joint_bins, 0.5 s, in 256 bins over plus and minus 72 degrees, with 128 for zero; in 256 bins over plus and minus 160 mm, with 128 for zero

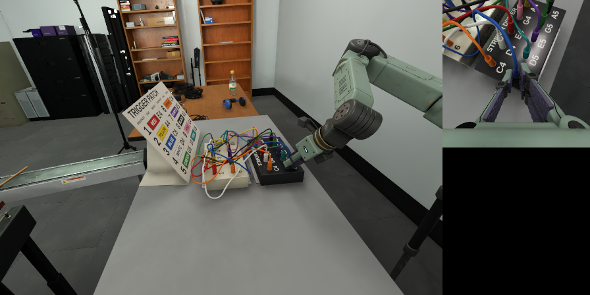R joints 54 111 -89 137 -106 100 130, 648 -22 73, 43 -46 -78, -74 -67 -2, 13. Torso joints 599. Base. Camera 721 558 447, 22 -84 -49, -97 -22 -6

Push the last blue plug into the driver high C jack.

127 129 130 128 130 129 129 59 128 128 128 128
